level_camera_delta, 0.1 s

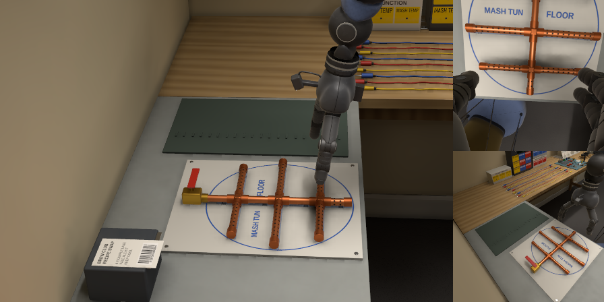R 149 771 1258, -17 99 2, 12 0 99, 134, tips 0 -80 177, 15 77 179, -15 77 179. Base. Camera 913, -3 52 85, 100 5 0

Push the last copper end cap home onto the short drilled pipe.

R450460513502500513518t500488499i500513499m500512499 B500500500
